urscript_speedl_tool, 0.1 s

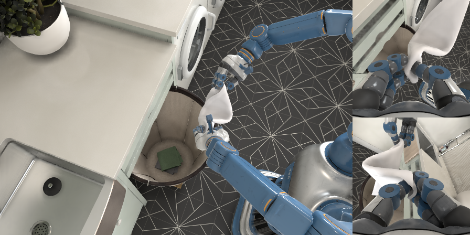R 127 878 543, -67 38 -64, -68 -65 34, 0, tips 0 -7 116, 16 9 120, -19 8 119. L 75 915 373, -11 75 65, 97 -6 23, 2, tips 0 11 113, 17 -14 116, -17 -13 114. Camera 1898, -3 90 43, 100 4 0

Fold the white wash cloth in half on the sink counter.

speedl(in_tool([0.113, 0.131, -0.033, 0.05, -0.71, -0.69]), a=5) # right
rq_move(255) # right
set_thumb([0.000, 0.000, 0.000]) # right
set_index([0.000, 0.000, 0.000]) # right
set_middle([0.000, 0.000, 0.000]) # right
speedl(in_tool([-0.021, 0.056, 0.169, -0.12, 0.66, 0.19]), a=5) # left
rq_move(255) # left
set_thumb([0.000, 0.000, 0.000]) # left
set_index([0.000, 0.000, 0.000]) # left
set_middle([0.000, 0.000, 0.000]) # left
